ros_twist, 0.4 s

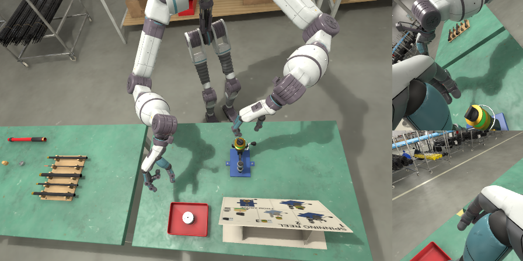R 777 -546 204, 65 4 -76, 7 -100 0, 39, tips 22 17 153, 22 99 155, 9 55 92. L 711 -122 236, 12 -15 -98, 20 97 -12, 58, tips 21 -19 153, 30 -98 155, 6 -97 154. Base. Camera 1130 -372 1098, -51 4 -86, 35 92 -16

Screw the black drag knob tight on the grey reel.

right_twist: {linear: {x: 0.000, y: 0.000, z: 0.000}, angular: {x: 0.00, y: 0.00, z: 0.00}}
right_gripper: {position: 0.040}
right_thumb: {thumb_x: 0.000, thumb_y: 0.000, thumb_z: 0.000}
right_index: {index_x: 0.000, index_y: 0.000, index_z: 0.000}
right_middle: {middle_x: 0.000, middle_y: 0.000, middle_z: 0.000}
left_twist: {linear: {x: -0.029, y: 0.156, z: 0.063}, angular: {x: -0.25, y: -0.61, z: 0.03}}
left_gripper: {position: 0.080}
left_thumb: {thumb_x: 0.001, thumb_y: 0.017, thumb_z: 0.000}
left_index: {index_x: 0.000, index_y: -0.018, index_z: 0.000}
left_middle: {middle_x: 0.000, middle_y: -0.018, middle_z: 0.000}
cmd_vel: {linear: {x: 0.000, y: 0.000}, angular: {z: 0.000}}
